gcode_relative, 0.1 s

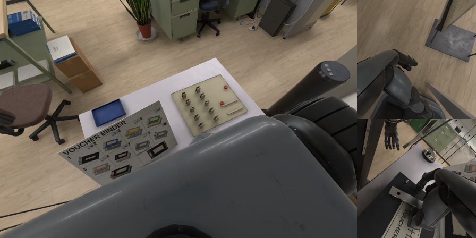R 149 -31 763, 1 2 -100, -10 99 2, 17, tips 17 24 107, 26 69 109, 6 44 75, -13 40 67. L -86 326 582, 69 -11 -72, 56 -54 62, 96, tips 17 13 122, 29 -106 123, 6 -107 125, -18 -107 121. Base. Head -25 66. Camera 104 -25 1502, 37 -17 -91, -42 -91 0

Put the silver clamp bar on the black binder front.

T1 G91 G1 X0.8 Y-0.3 Z-0.5 A0.0 B0.0 C0.0 S17.4
